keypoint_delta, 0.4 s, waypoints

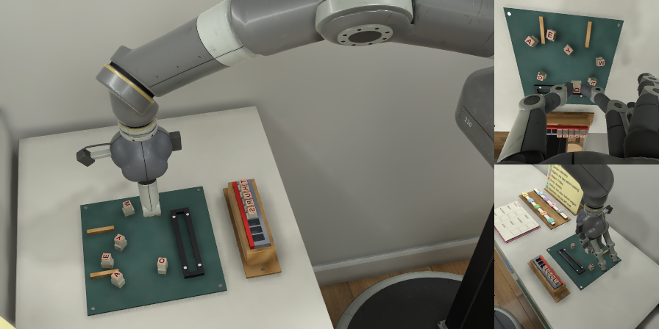R -168 905 788, -1 100 3, -24 -3 97, 9, tips 0 -17 175, 30 112 167, 0 15 178, -30 112 167. Camera 1001, 0 72 70, 100 -1 0

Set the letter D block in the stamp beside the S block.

R578491495505501514489501484t500509496i500487508m500484493r500487508
